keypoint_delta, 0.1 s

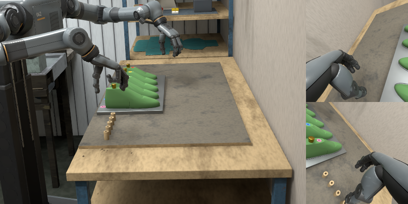R -175 464 1534, 1 100 0, 95 -1 32, 75, tips 17 1 123, 28 92 125, 6 92 125, -13 40 67. L 57 464 2058, 0 100 -1, -79 0 61, 50, tips 17 -13 124, 27 -79 125, 6 -80 125, -13 -40 67. Base. Camera 634, -1 32 95, 100 4 0

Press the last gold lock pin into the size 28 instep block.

R523501446501500516500500484t500500500i500500500m500500500r500500500 L500500500t500500500i500500500m500500500r500500499 B500500500
